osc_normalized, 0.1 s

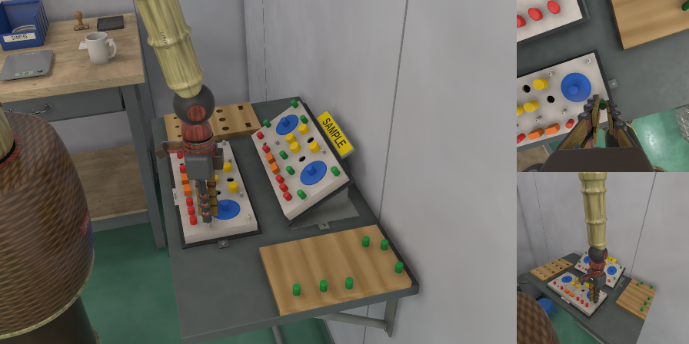R 449 73 79, -1 0 -100, -9 -100 0, 13. Base. Camera 547 -825 848, 2 80 -60, 100 -6 -4

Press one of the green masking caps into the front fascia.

[0.000, 0.001, -0.005, 0.000, 0.000, 0.000, 0.99, 0.000, 0.000, 0.000]
